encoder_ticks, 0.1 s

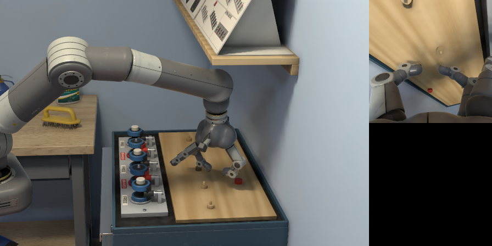R joints 59 45 53 81 -50 76 -149, 657 -237 60, 13 13 -98, -54 84 4, 35, tips 0 -31 157, 30 125 157, 0 28 160, -30 122 160. Torso joints 744. Base. Camera -168 -1582 799, 44 83 -35, 89 -46 2
2716,2564,2652,2970,1484,2918,348,35,0,-31,157,30,125,157,0,28,160,-30,122,160,744,0,0,2048

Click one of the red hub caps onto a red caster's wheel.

2646,2616,2617,2877,1456,2939,345,36,0,-31,158,30,125,157,0,28,160,-30,126,155,744,0,0,2048
